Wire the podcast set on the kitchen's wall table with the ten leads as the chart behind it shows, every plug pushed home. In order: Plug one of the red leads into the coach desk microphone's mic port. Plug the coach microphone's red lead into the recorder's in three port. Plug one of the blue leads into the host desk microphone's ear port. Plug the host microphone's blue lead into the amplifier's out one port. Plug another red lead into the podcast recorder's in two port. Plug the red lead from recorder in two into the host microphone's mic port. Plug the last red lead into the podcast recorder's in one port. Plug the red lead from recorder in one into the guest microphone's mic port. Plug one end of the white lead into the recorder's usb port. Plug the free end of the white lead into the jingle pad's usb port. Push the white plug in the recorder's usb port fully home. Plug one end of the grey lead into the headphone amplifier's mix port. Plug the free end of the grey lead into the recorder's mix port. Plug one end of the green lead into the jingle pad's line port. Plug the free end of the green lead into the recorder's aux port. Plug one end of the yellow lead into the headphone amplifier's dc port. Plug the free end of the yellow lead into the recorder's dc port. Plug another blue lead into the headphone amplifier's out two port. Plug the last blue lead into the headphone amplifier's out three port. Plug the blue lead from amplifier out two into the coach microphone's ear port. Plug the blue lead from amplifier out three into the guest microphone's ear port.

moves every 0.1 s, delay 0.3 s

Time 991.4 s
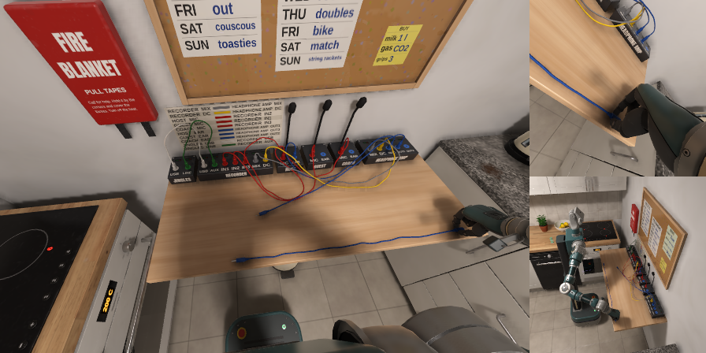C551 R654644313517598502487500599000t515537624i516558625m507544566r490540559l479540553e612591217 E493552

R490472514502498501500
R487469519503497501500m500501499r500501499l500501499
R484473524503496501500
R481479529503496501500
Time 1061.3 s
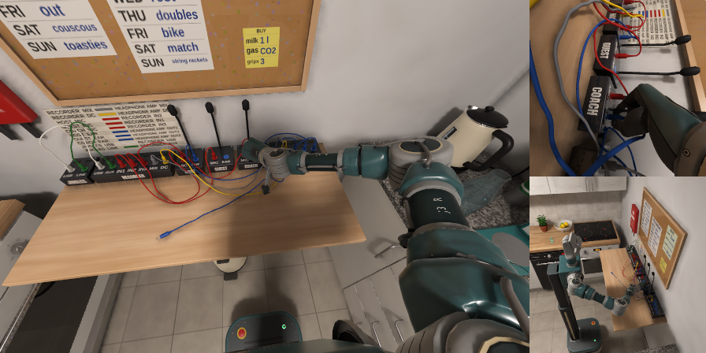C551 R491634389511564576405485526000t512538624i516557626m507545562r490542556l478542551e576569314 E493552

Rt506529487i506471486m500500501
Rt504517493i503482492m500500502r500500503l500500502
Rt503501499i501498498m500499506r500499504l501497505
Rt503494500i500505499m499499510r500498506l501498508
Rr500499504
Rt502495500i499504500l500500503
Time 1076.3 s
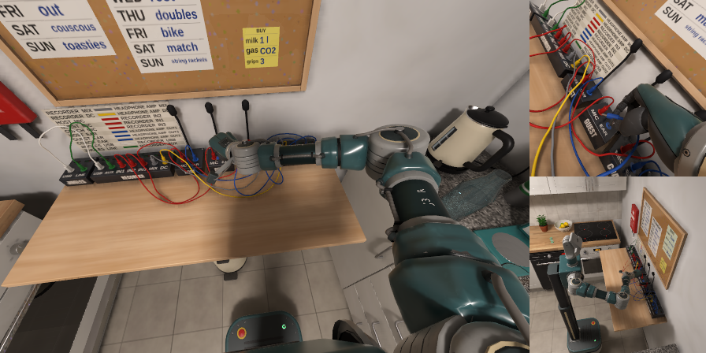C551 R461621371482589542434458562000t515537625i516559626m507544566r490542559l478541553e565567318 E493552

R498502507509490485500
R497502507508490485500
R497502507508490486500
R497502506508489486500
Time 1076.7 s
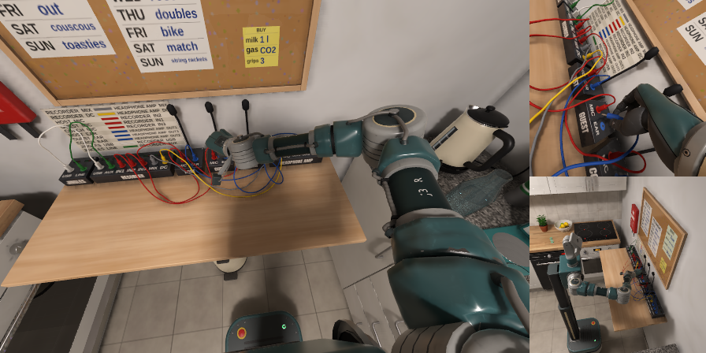C551 R461622375495585552417468545000t515537625i516559626m507544566r490542559l478541553e559556321 E493552

R498503506508490486500
R498502506509490485500
R498502506508490486500
R498502506507491487500
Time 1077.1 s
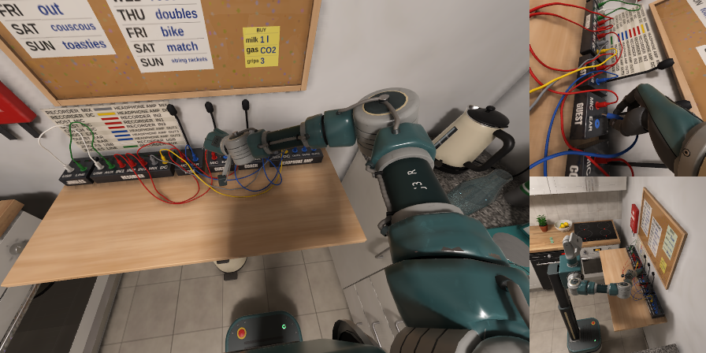C551 R461622379503579561406482529000t515537625i516559626m507544566r490542559l478541553e553550322 E493552

R498501504506493490500
R499501502504495493500
R500500501502498497500
hold
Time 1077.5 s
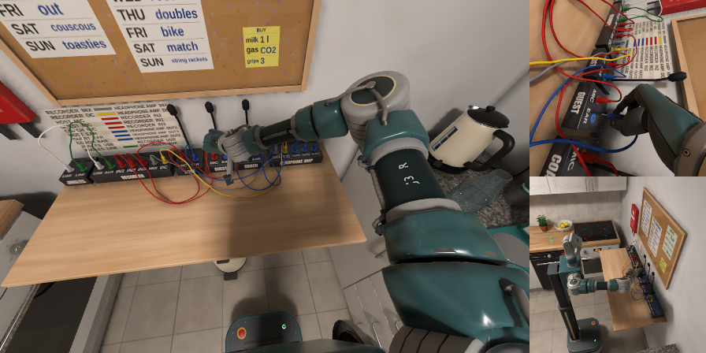C551 R461623382508572569402495517000t515537625i516559626m507544566r490542559l478541553e548545323 E493552

R499500498
hold
hold
hold
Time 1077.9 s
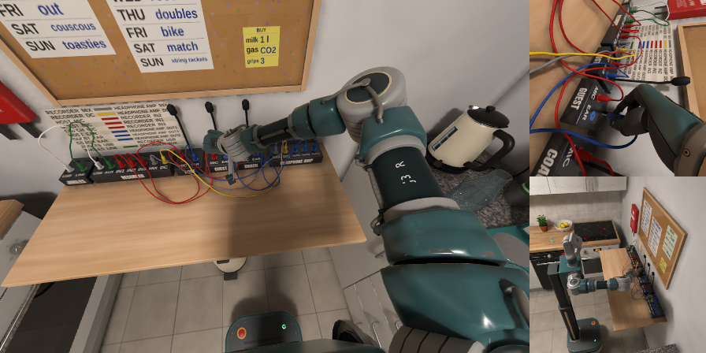C551 R461623383509570571401499514000t515537625i516559626m507544566r490542559l478541553e546544323 E493552

hold
R501507501505500500500
R503514503510500500500
R504516502509500500500t501509497i501491497
R502510501t501508498
R500505499
Ri501492498
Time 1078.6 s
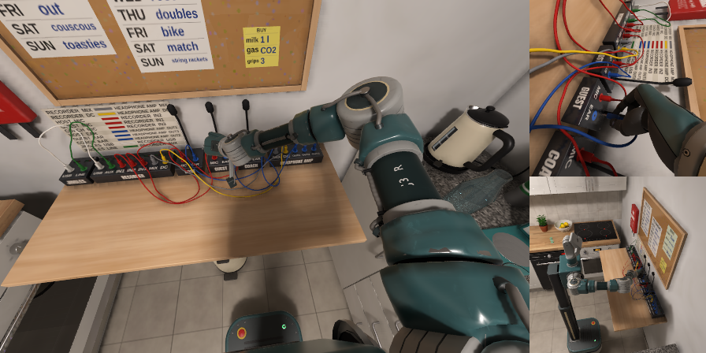C551 R462627384509564576401498514000t515537625i516559626m507544566r490542559l478541553e548552323 E493552

hold
hold
hold
hold
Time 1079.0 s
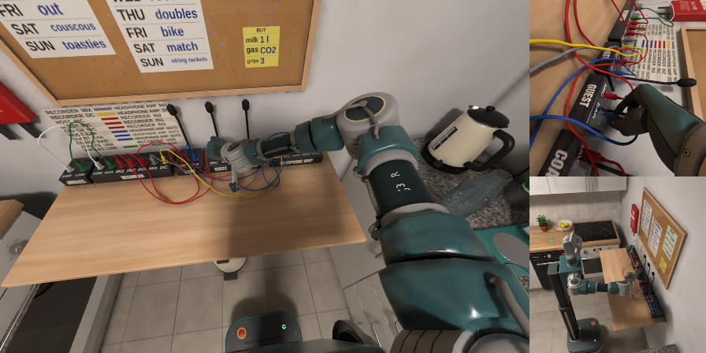C551 R462629384509563578401497514000t515537625i516559626m507544566r490542559l478541553e549554323 E493552

R498501499499500498500
R498503499498500497500i501491497m500500499r500500499
R498503499498500498500
R499503499
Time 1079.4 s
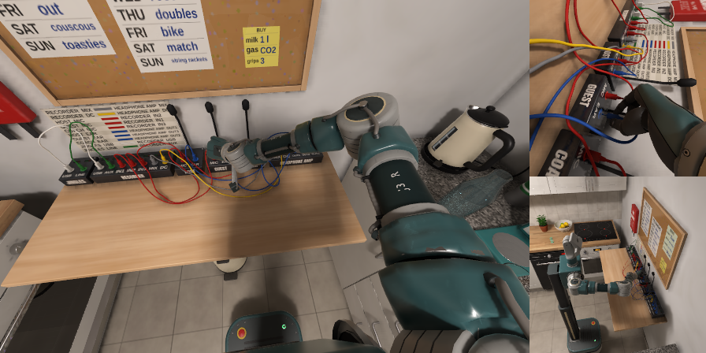C551 R462629384509563577401498514000t515537625i516559626m507544566r490542559l478541553e548554323 E493552

hold
Rt500509497l501500499
hold
hold
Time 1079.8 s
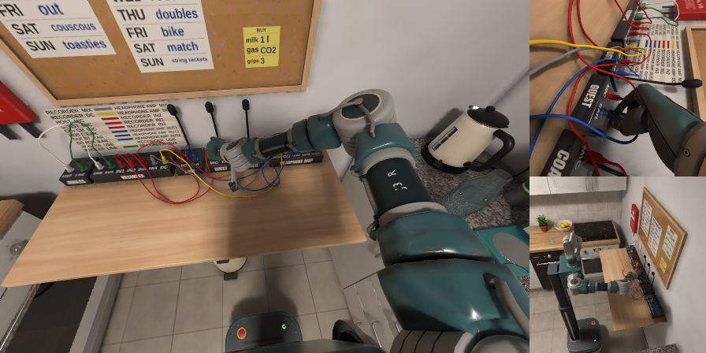C551 R462630385511564576401500514000t515537625i516559626m507544566r490542558l478541553e546553323 E493552

R499501498
R499502498
hold
Rt502510497i502489497m500500499
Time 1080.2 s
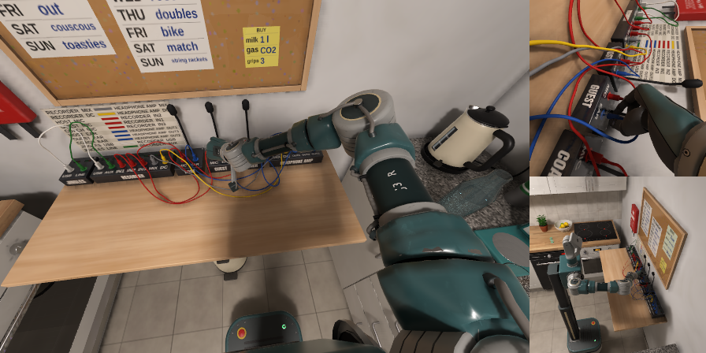C551 R462630385511564576401500514000t514537625i516559626m507544566r490542558l479541552e546553323 E493552

Rt502511496i502488496r500501499l500500499
R500501499t502513496i502486495m500500498
Rt503514495i503485494r500501498
Rt503516495i503484494l500501499
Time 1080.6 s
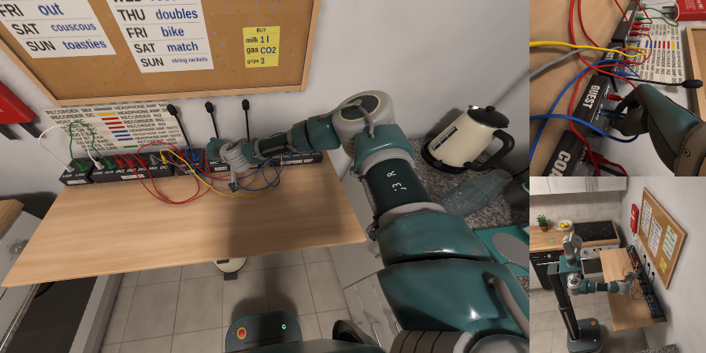C551 R462630385510564576401500514000t514537625i516559626m507544565r490542558l479541552e546553323 E493552

Ri503484494
R500502499500500502500t504523491i504477491
R501505499500500505500t505531486i506470485
R503508499501500508500t505532485i506469484
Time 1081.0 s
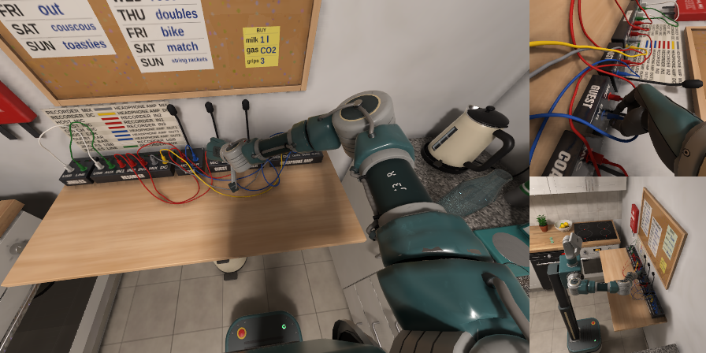C551 R462630385510564576401500514000t514537625i516559626m507544564r490543556l478542551e546553323 E493552

R504509499501500509500
R505510499501500508500t507531485
R504510499
R504512498
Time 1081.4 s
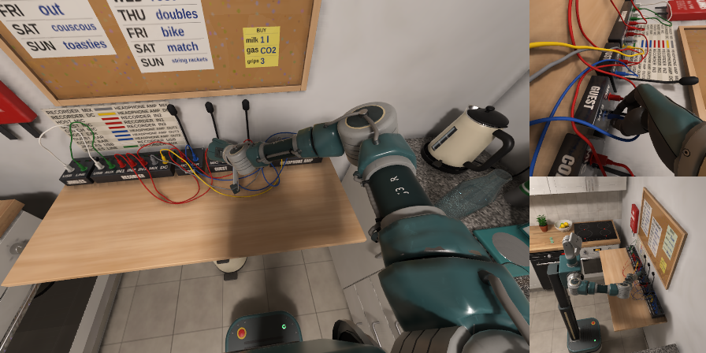C551 R462632385504564577401490513000t513539624i516558626m507544563r490543556l478542551e552561322 E493552

R503513499
R503514499t508529487i506468484m499501499
hold
R502507499
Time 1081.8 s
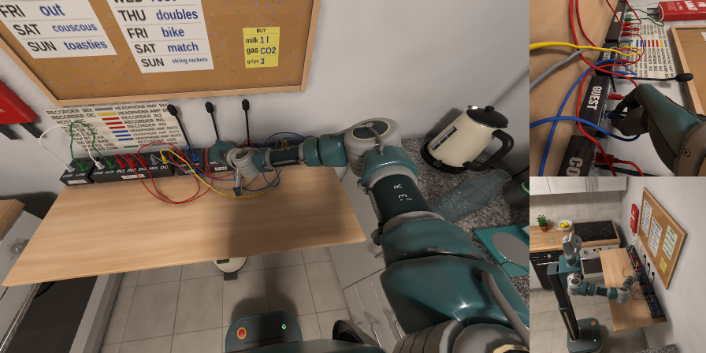C551 R463634385501563578402486513000t512540624i516560626m507544563r490543556l478542551e555566322 E493552

R500502500t510528487
R499499500
hold
hold
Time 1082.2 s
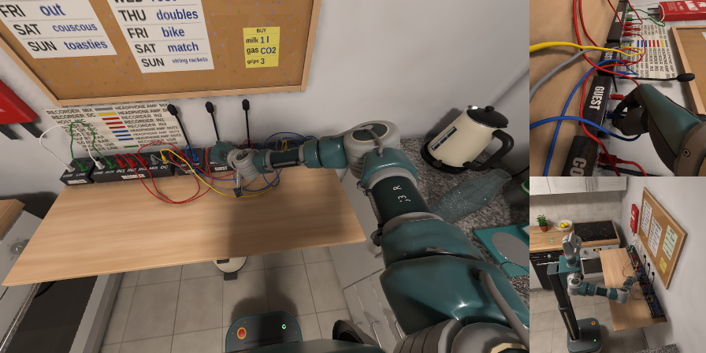C551 R463634385501563578402486513000t512540624i516560626m506545563r490543556l478542551e555566321 E493552

Rt507524489i505474488
Rt503509497i502489497
Rt500499500i500501500
Rt500499500
Rt500498500i499502500
Rt501498500i500501500
